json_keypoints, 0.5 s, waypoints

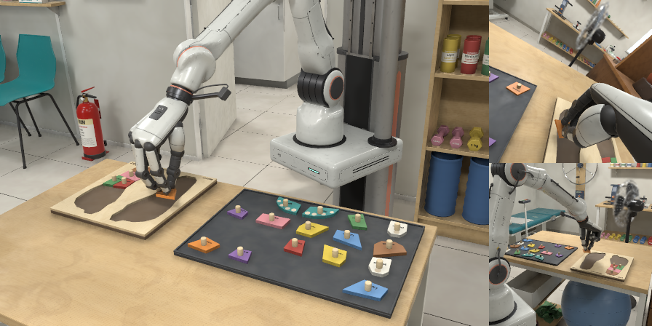R 679 123 81, 0 1 -100, 99 16 0, 1, tips 21 54 177, 34 75 178, 9 77 179, -14 58 88, -30 57 80. Camera 1140 1083 588, -53 -74 -40, -80 60 -4
{"arm": {"points": [678.5, 122.1, 201.0, 668.6, 121.4, 81.0, 688.8, 124.6, 81.0], "thumb": [21.1, 53.9, 177.2], "index": [33.8, 74.5, 178.5], "middle": [8.9, 77.0, 178.6], "ring": [-13.6, 58.0, 88.2], "little": [-30.2, 56.8, 79.8]}}

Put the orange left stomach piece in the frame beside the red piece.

{"arm": {"points": [725.5, -7.4, 198.4, 716.0, -7.8, 78.4, 736.3, -7.0, 78.5], "thumb": [21.1, 58.6, 176.0], "index": [33.1, 71.9, 177.6], "middle": [8.8, 74.0, 177.4], "ring": [-13.7, 58.2, 88.1], "little": [-29.8, 56.8, 79.7]}}
